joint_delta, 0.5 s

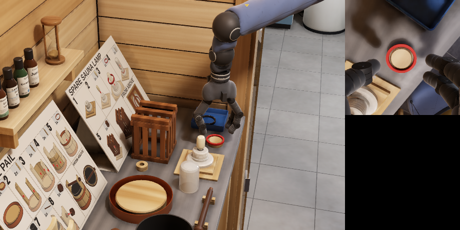R joints 111 43 -119 104 -73 12 -73, 764 -294 63, 0 1 -100, -75 -67 0, 69, tips 0 -47 177, 15 45 178, -15 45 178. Torso joints 533. Base. Camera 219 1205 1062, 36 -78 -52, -90 -43 2

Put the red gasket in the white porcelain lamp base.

R479497498492513486496501t500500500i500501500m500500500 B500500500
